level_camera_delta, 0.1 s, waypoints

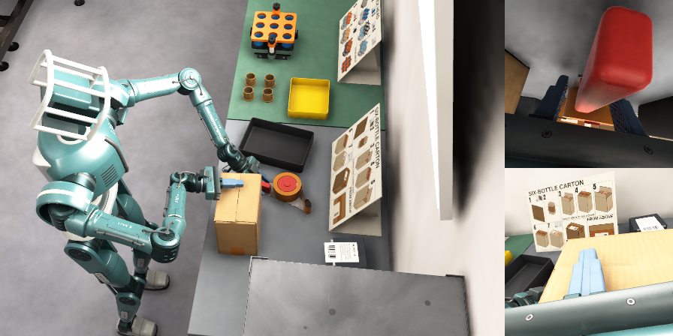R -74 1612 1103, 98 19 11, 11 -1 -99, 0. L 9 1828 1235, 65 71 -27, 37 1 93, 52. Base. Camera 2703, -2 81 59, 100 2 0

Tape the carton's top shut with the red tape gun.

R501507500500500503501 L501500500500499500500 B500500500
